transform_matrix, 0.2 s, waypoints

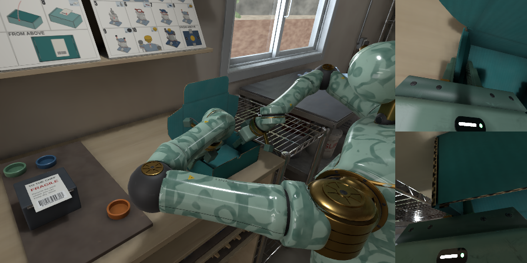R 549 -74 28, 59 -1 -81, 1 100 0, 9. L 553 149 34, 45 -2 -89, -2 -100 1, 25. Base. Camera 56 618 521, 64 -61 -47, -67 -74 5
right matrix: -0.811 0.015 0.585 0.549 0.012 1.000 -0.009 -0.074 -0.585 -0.001 -0.811 0.028; gripper: 0.009
left matrix: 0.894 -0.017 0.447 0.553 -0.008 -1.000 -0.021 0.149 0.447 0.015 -0.894 0.034; gripper: 0.025
base: 0.000 0.000 0.000

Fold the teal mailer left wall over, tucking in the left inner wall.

right matrix: -0.811 0.015 0.584 0.550 0.009 1.000 -0.013 -0.074 -0.584 -0.006 -0.811 0.028; gripper: 0.004
left matrix: 0.895 -0.043 0.444 0.554 -0.020 -0.998 -0.057 0.158 0.445 0.043 -0.894 0.029; gripper: 0.015
